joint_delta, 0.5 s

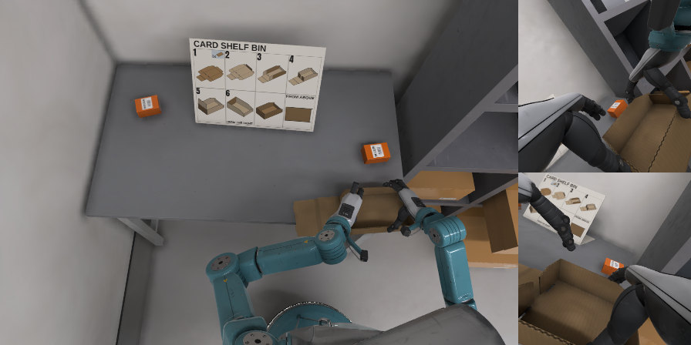R joints 20 13 -16 114 22 -78 28, 499 -123 65, 2 35 -93, 100 5 4, 96, tips 17 -24 116, 22 116 117, 5 118 118. L joints 42 23 -63 120 -1 -73 61, 476 -4 113, 32 -24 -92, -90 23 -37, 91, tips 16 6 124, 21 -99 126, 4 -100 125. Torso joints 315. Base. Camera 141 238 1167, 37 4 -93, 9 -100 -1

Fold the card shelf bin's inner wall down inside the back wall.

R494498498497493507502500t499522507i498476506m500485503 L327613407575118488610477t500488500i500512500m500512500 B500500500
